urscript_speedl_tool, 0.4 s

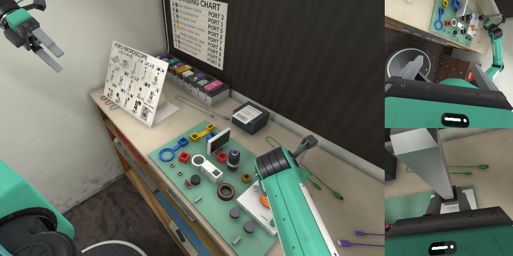R 291 533 378, 54 71 46, 65 0 -76, 32. L -384 245 552, 62 76 -22, 57 -62 -55, 110. Camera 651, -2 68 73, 100 3 0

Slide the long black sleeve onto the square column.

speedl(in_tool([0.001, -0.001, 0.001, 0.01, -0.01, 0.01]), a=5) # right
rq_move(146) # right
speedl(in_tool([0.000, 0.000, 0.000, 0.00, 0.00, 0.00]), a=5) # left
rq_move(0) # left
